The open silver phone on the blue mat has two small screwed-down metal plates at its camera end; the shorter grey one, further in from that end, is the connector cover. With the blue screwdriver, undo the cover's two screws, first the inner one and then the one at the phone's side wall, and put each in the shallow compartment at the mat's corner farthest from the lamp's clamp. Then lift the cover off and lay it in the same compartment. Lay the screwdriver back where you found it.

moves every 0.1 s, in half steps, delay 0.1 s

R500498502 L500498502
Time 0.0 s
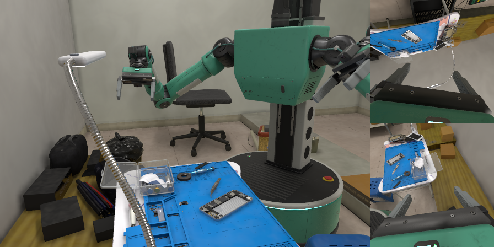C517 R453551505498567426400491495110e469572617 L579534407426558467509460409110e675575434

R500494502 L500494502
R500482502e500484498 L502482502e500484500
R502468500e502468498 L502466500e500468502
R502452500e500456498 L502452502e500456500
R502444502e496452496 L500446502e497448494
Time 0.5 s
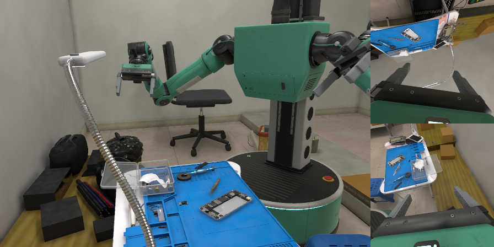C517 R453547505498567426400491495110e469569617 L579531407426558467509460409110e675572434

R500444502e496452496 L500446502e497448492
R500452502e500456498 L502452500e498454498
R500456500e500458500 L502454502e500458500
R502456500e500458498 L500454502e500456500
R502456502e500458500 L500454502e500456500
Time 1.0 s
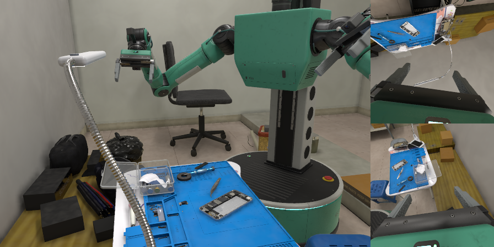C517 R453533505498567426400491495110e468556617 L579517407426558467509460409110e675559433

R502456502e500458500 L500456500e498458500
R500458502e500458500 L502458502e498460502
R500466502e504464502 L502466502e501466508
R500480502e506476503 L502480502e501480510
L500494502e501494506
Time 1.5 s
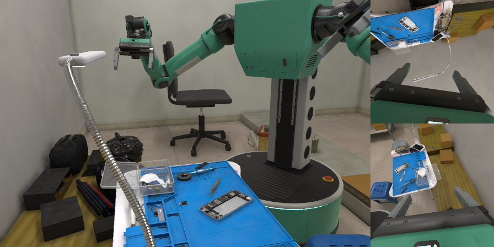C517 R453523505498567426400491495110e468545617 L579507407426558467509460409110e675549434

hold
hold
hold
hold
Le520484496
Le548460495
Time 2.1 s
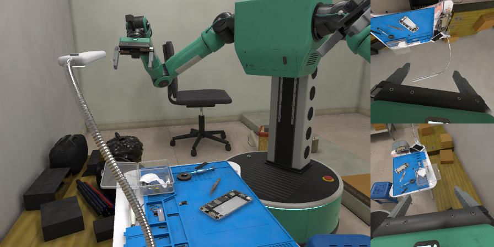C517 R453523505498567426400491495110e469544617 L578507407426558467509460409110e675548434

Le564444495
Le564438497
Le562434498
L500496502e558430498
Le550430499
